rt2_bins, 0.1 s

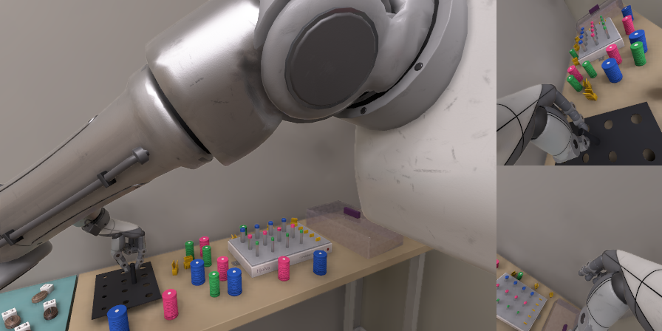R 485 -178 530, 0 0 -100, 100 0 0, 104, tips 9 -10 133, 25 112 135, 7 113 135, -11 113 131. L 626 383 59, 0 0 -100, -42 91 0, 0, tips 17 -39 133, 23 -61 135, 7 -48 72, -11 -44 64. Base. Camera -109 379 466, 88 -42 -21, -43 -90 -2

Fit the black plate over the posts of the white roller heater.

0 128 128 128 128 128 128 0 128 128 128 128 128 128 128 128 128 128 128 128 128 125 142 128 128 130 255 128 128 128 128 128 128 128 128 127 128 128 128 128 128 128
